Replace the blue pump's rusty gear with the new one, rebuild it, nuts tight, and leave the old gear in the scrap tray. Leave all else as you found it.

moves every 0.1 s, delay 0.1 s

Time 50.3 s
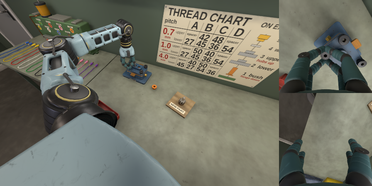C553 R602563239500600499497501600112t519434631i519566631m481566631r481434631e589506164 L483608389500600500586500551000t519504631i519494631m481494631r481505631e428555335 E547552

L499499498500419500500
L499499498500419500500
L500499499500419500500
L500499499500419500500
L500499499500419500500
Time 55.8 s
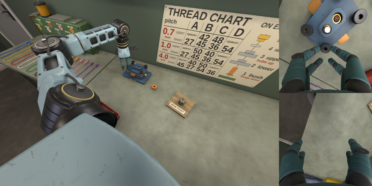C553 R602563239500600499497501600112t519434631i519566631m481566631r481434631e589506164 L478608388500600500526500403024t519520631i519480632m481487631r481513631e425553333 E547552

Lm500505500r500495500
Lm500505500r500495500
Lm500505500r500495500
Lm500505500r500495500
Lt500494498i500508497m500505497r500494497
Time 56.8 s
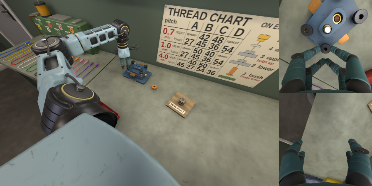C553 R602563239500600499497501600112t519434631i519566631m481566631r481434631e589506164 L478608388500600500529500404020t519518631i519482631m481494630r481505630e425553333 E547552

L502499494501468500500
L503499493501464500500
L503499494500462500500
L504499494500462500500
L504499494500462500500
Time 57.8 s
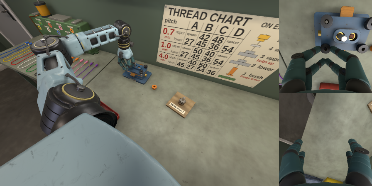C553 R602563239500600499497501600112t519434631i519566631m481566631r481434631e589506164 L481607384500600499589500454020t519518631i519482631m481494630r481505630e424553333 E547552

L500498499
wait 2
L500495499
L500491498
L501484496501506500500
L504480491500513500500
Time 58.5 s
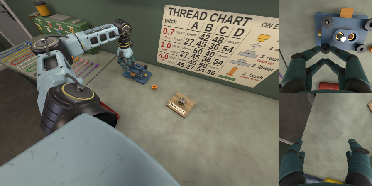C553 R602563239500600499497501600112t519434631i519566631m481566631r481434631e589506164 L481606385500600500589500454020t519518631i519482631m481494630r481505630e424553333 E547552

L511481480500523500500
L519486468500531500500
L527497456500537500500
L533509447500540500500
L535521442499541500500
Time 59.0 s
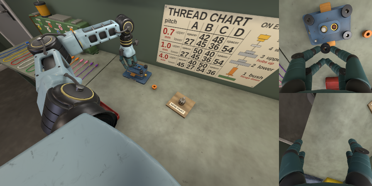C553 R602563239500600499497501600112t519434631i519566631m481566631r481434631e589506164 L486601377500600500572501430020t519518630i519482631m481494630r481505630e424551332 E547552

L535531442499541499500
L532538446499540499500
L528542453499537499500
L522543464499533499500
L515541475499527499500
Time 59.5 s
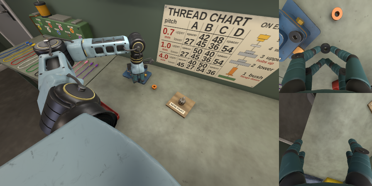C553 R602563239500600499497501600112t519434631i519566631m481566631r481434631e589506164 L499614354499600500520501402020t519518630i519482631m481494630r481505630e426556334 E547552

L508534485500518499500
L503526492500510500500
L500515496
Lt500491497i500515494m500512493r500488493
L500502499t500497499i500505498m500504498r500496498
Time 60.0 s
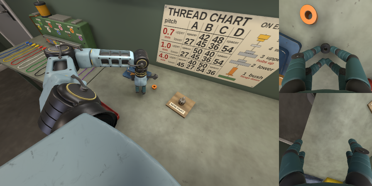C553 R602563239500600499497501600112t519434631i519566631m481566631r481434631e589506164 L502625349499600500500500400020t519518631i519482631m481494630r481505630e428560335 E547552

Lt500501500i500499500m500499500r500501500
Lt500503500i500497500m500497500r500503500
Lt500505500i500495500m500495500r500505500
Lt500508500i500493500m500486500r500515500
Lt500504500i500496500m500486501
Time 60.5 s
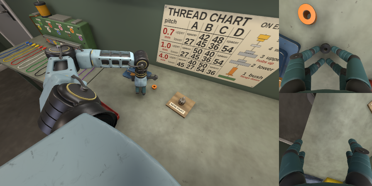C553 R602563239500600499497501600112t519434631i519566631m481566631r481434631e589506164 L502626350500600500500500400031t519524631i519476631m481488630r481512630e428560335 E547552

Lt500499500i500501500r500511501
hold
hold
Re499507501 L499490499i500501500e499503500
L499479500
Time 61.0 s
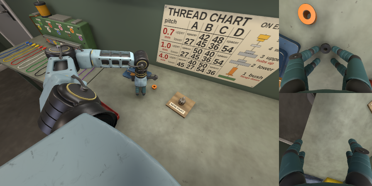C553 R602563239500600499497501600112t519434631i519566631m481566631r481434631e589506164 L502625349500600500500500400030t519523631i519477631m481478631r481522631e428560335 E547552

L498469504500502500500
L497463510500505500500t500495500i500506500m500505500r500494500
L494459522500507500500t500490500i500510500
L491457535500509500500t500496500i500505500m500505500
L488456549500509500500t500496500i500505500m500505500r500494500
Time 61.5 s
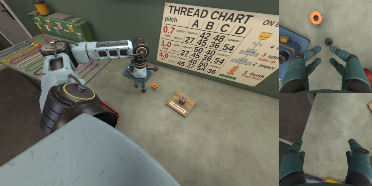C553 R602561239500600499497501600112t519434631i519566631m481566631r481434631e589506164 L501609356500600500494500400016t519516631i519484631m481482631r481517631e427556335 E547552

L485458558500510500500t500497500i500503500m500505500
L484462563500511500500t500497499i500505498m500504498r500495498
L483466567500511500500t500498500i500502500m500502500r500499500
L483472569501511500500t500497499i500506498m500507498r500492497
L483479569501511501500t500500501i500499501m500500501r500501501
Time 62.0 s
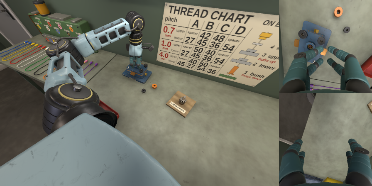C553 R602561239500600499497501600112t519434631i519566631m481566631r481434631e589506164 L496595380501600499479499402008t519512630i519488630m481488630r481512630e434558338 E547552

L483490562501511501500t500497499i500505498m500505498r500494498
L486500553501511501500t500501501i500498501m500498501r500503501
L489509538501509501500i500498501m500498501r500503501
L493515524502507501500
L496513512
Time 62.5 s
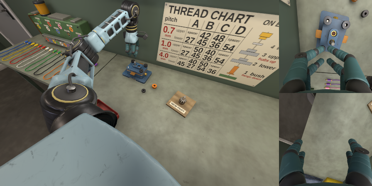C553 R602561239500600499497501600112t519434631i519566631m481566631r481434631e588506164 L491594400501600498467499406008t519512631i519488631m481488631r481512631e445559342 E547552

hold
hold
hold
hold
L500510499500505500500
L500520499500509500500
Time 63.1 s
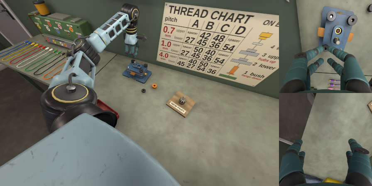C553 R602561239500600499497501600112t519434631i519566631m481566631r481434631e589506164 L490596402500600500465500406009t519513631i519488631m481488631r481513631e446560342 E547552

L500527499500511500500
L500526498500510500500t500495500i500505500m500505500r500495500
L500520498500507500500
L500513498t500495500r500495500
Lt500495500i500505500m500505500r500495500
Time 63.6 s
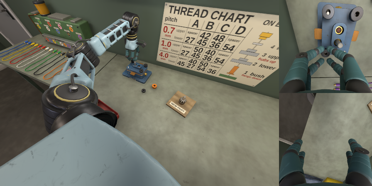C553 R602561239500600499497501600112t519434631i519566631m481566631r481434631e589506164 L490606402500600500454499411001t519509631i519491631m481491631r481509631e445562341 E547552

Lt500498499i500502499m500502499r500498499
Lt500496498i500507497m500507497r500493497
L500500499t500491496i500514494m500514494r500486494
Li500515493m500515493r500485493
Lt500493497i500511495m500511495r500489495
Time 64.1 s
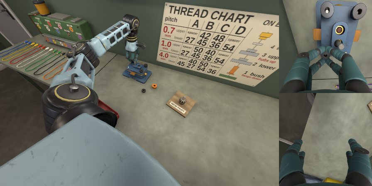C553 R602561239500600499497501600112t519434631i519566631m481566631r481434631e589506164 L490607402500600500453499412000t519505631i519494631m481494630r481506631e445562341 E547552

L500499498501496500500i500511495
L500499498501476500500
L500499498500452500500
L500499499500432500500
L500499499500423500500t499492496i500512494m500512494r500488494
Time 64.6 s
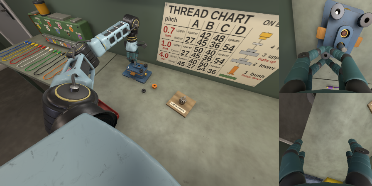C553 R602561239500600499497501600112t519434631i519566631m481566631r481434631e589506164 L490607402500600500490500400000t519505631i519494631m481494630r481506631e445563341 E547552

L500499498501419500500t499491496i500514494m500513494r500487494
L500500498501418500500i500515493m500515493r500485493
L500499498501418500500t500490495i500516492m500515492r500485492
L500499499500418500500r500485492
L500500499500418500500
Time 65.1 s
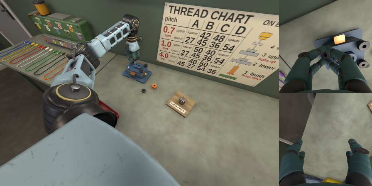C553 R602561239500600499497501600112t519434631i519566631m481566631r481434631e589506164 L490607402500600500584500446000t519505631i519494631m481494631r481505631e445564341 E547552

L500500499500418500500
L500499498501418500500
L500499498500418500500
L500500499500418500500
L500500499500418500500
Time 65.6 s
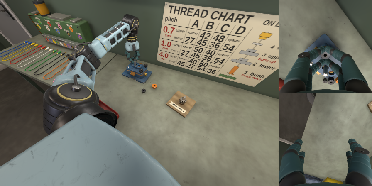C553 R602561239500600499497501600112t519434631i519566631m481566631r481434631e589506164 L490607402500600500586500552000t519505631i519494631m481494631r481505631e445565341 E547552

L500500498500418500500
L500499498500418500500
L500500498500418500500e504508499
L500500499500418500500
L500500498500418500500
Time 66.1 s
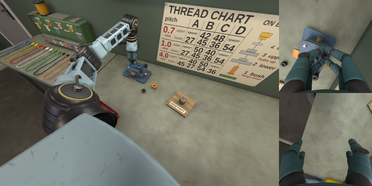C553 R602561239500600499497501600112t519434631i519566631m481566631r481434631e589506164 L490607402500600500503500600000t519505631i519494631m481494631r481505631e446566341 E547552

L500500498500417500500
L500500499500417500500
L500500499500418500500
L500499499500418500500
L500500498500418500500i500515492
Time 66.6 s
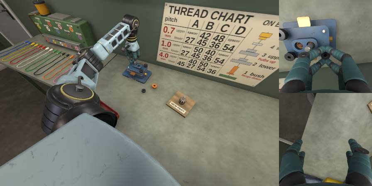C553 R602561239500600499497501600112t519434631i519566631m481566631r481434631e589506164 L490607402500600500411500547000t519505631i519494631m481494631r481505631e447568341 E547552

L500500499500418500500t500494497i500510495m500510495r500490495
L500500498500422500500t500502499i500500498m500500498r500500498e508510499
L500500498500442500500t500507500i500493500m500494500r500507500
Lm500494501r500507501
Lt500505501i500494501m500495501r500507501
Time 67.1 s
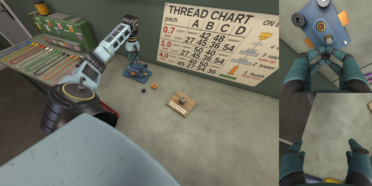C553 R602561239500600499497501600112t519434631i519566631m481566631r481434631e589506164 L490607402500600500414500448005t519511630i519490630m481490630r481509630e449572340 E547552

Lr500506501
Lr500502500
hold
L500498499500504500500r500499500
L500496499500524500500t499501500
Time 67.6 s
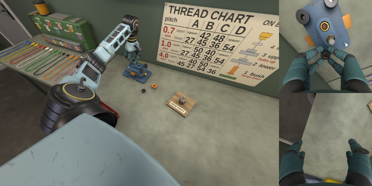C553 R602561239500600499497501600112t519434631i519566631m481566631r481434631e589506164 L490607402500600500416500446009t519513631i519487631m481487631r481514631e449572340 E547552

L499494499500548500500
L499495499500567500500
L499496499500576500500
L499498499500579500500t501500500
L500499499500581500500
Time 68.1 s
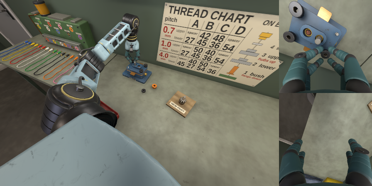C553 R602561239500600499497501600112t519434631i519566631m481566631r481434631e589506164 L490606402500600501403500523012t518514631i519485631m481487631r481513631e448569341 E547552

L499500497499581500500
L497500493500582501500t500499500i500505499
L497498495500582500500i500503499
L499499498500581500500i500501500
R502500500500500501500 L501500500500581500500
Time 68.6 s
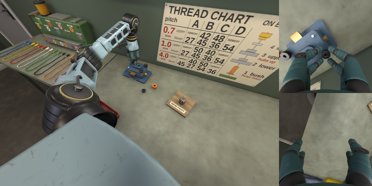C553 R602561239500600499497501600112t519434631i519566631m481566631r481434631e589506164 L490605402500600500466500594010t519513631i519487631m481487631r481513631e446567341 E547552

L501500500500581500500
R500500499 L500499499500581500500
L499498498500581500500
L499498498500581499500
L500500498500581500500m500498501
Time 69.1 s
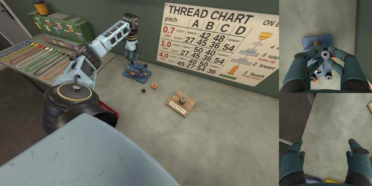C553 R602561239499600499497501600112t519434631i519566631m481566631r481434631e589506164 L490606402500600500576501565010t519513631i519487631m481488631r481513631e445564341 E547552

L500500499500581500500
L500499499500582500500
L500499499500582499500
L499499499500581499500
L499499498500581500500
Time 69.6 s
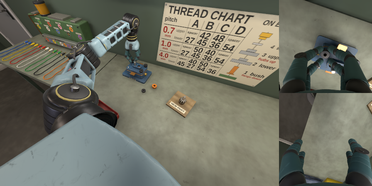C553 R602561239499600499497501600112t519434631i519566631m481566631r481434631e588506163 L491606402500600500592500462010t519513631i519487631m481487631r481517632e445563341 E547552

L497500495500581501500r500496499
L497500494500582500500m500502499r500496499
L499501497500582500500t500495500i500505500m500506500r500494500
L501503500500582500500m500506500
L502504500500577500500t500495500i500503500m500505500r500495500
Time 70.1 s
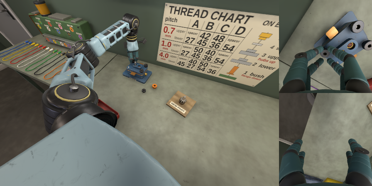C553 R602561239499600499497501600112t519434631i519566631m481566631r481434631e589506164 L490606402500600500507500400004t519510631i519489631m481490631r481510631e444562342 E547552

L500502499500557500500t500495500i500499500m500506500r500495500
L499500498t500497499i500505498m500505498r500495498
Lt500494497i500512495m500511495r500489495
Lt500491495i500517493m500515492r500485492
Lt500494497i500513495m500512495r500488495
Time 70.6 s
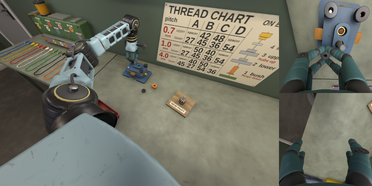C553 R602561239499600499497501600112t519434631i519566631m481566631r481434631e589506164 L490607402500600500459500409000t519505630i519493630m481494631r481506631e444562341 E547552

Lm500511495
L500499498500496500500
L500499498500476500500
L500499498500452500500
L500499498500433500500
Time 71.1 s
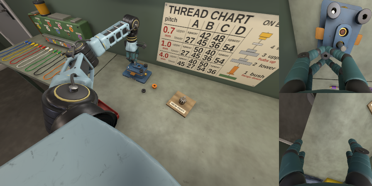C553 R602561239499600499497501600112t519434631i519566631m481566631r481434631e589506164 L490607402500600500477500403000t519505630i519494631m481494631r481506631e444562341 E547552

L500499498500424500500t499493497m500512494r500488494
L500499499500421500500t499492496i500513493m500514493r500487493e503506499
L500499499500420500500t500491496i500515493m500515492r500485492
L500499499501419500500t500490496i500515492m500516492
L500499498501419500500
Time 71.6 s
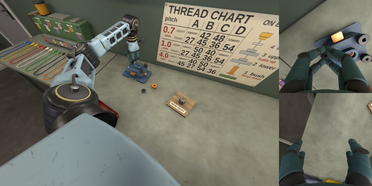C553 R602561239499600499497501600112t519434631i519566631m481566631r481434631e589506164 L490607402500600499573500432000t519505630i519494630m481494631r481505631e445563341 E547552

L500499498501419500500r500485492
L500499498500419500500i500515492
L500499499500419500500
L500499499500419500500
L500499498500419500500
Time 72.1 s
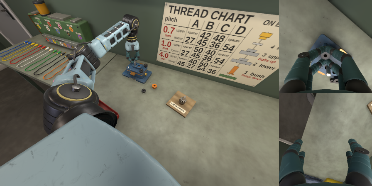C553 R602561239499600499497501600112t519434631i519566631m481566631r481434631e589506164 L490607402500600500594500534000t519505631i519494630m481494631r481505631e445564341 E547552

L500499498500419500500
L500499498500419500500
L500499498500419500500e505507500
L500499498500419500500
L500499498500419500500
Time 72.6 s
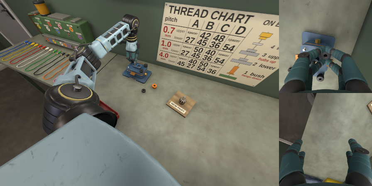C553 R602561239499600499497501600112t519434631i519566631m481566631r481434631e589506164 L490607402500600500512500599000t519505631i519494630m481494631r481505631e446566341 E547552

L500499499500418500500
L500499498500419500500
L500499498500419500500
L500499498500419500500
L500499499500419500500
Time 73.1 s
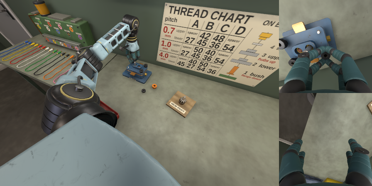C553 R602561239499600499497501600112t519434631i519566631m481566631r481434631e589506164 L490607402500600500417500556000t519505631i519494630m481494631r481505631e447568341 E547552

L500499499500419500500
L500499498500419500500t500494497i500510495m500511495r500490495
L500499498500423500500t500502499i500500498m500500498r500500498e508510499
L500499498500443500500t500507500i500494500m500493500r500507500
L500499498500467500500t500507501i500493501m500493500
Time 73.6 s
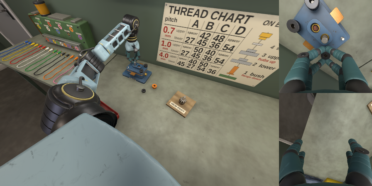C553 R602561239499600499497501600112t519434631i519566631m481566631r481434631e589506164 L490607402500600500410500457000t519508630i519493630m481492631r481507630e449571340 E547552

Lr500507501
Lr500505501
Lr500502500
Lt499501500
L500499499500504500500
L500497499500524500500
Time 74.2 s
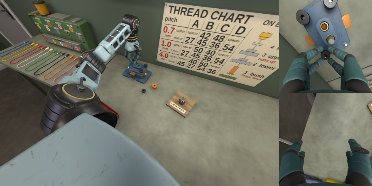C553 R602561239499600499497501600112t519434631i519566631m481566631r481434631e589506164 L490607402500600500416500446009t519513631i519487631m481487631r481514631e449571340 E547552

L499495499500548500500
L499494499500567500500
L499496499500576500500
L500498498500579500500
L500499499500580500500
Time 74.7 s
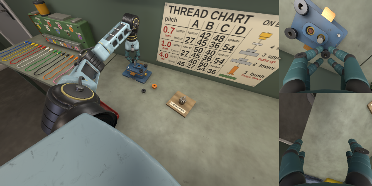C553 R602561239499600499497501600112t519434631i519566631m481566631r481434631e589506164 L490605402500600500401500514011t518513631i519487631m481487631r481514631e448569341 E547552

L499499497499581500500i500502499
L497500494499582501500i500505498
L497499495500582499500t500499499i500503499
L499499498500581499500t500499500i500501500
L501500500500581500500
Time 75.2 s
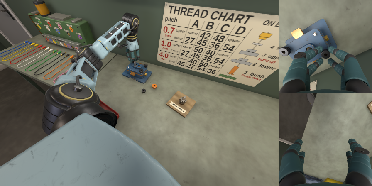C553 R602561239499600499497501600112t519434631i519566631m481566631r481434631e589506164 L490605402500600500467500594010t518513631i519487631m481487631r481514631e446566342 E547552

L501500500500581500500
L500499499501581500500
L499498498501581499500
L499498498501581499500
L500499498500581500500
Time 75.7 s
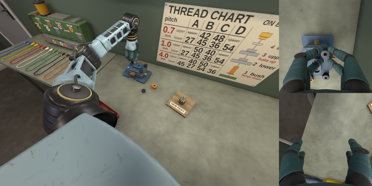C553 R602561239499600499497501600112t519434631i519566631m481566631r481434631e589506164 L490605402500600500569500572010t518513631i519487631m481488630r481514631e445564341 E547552

L500500499500581500500
L500499499500581500500
L500499499500581500500
L499499499500581500500
L499499498500581500500r500498500
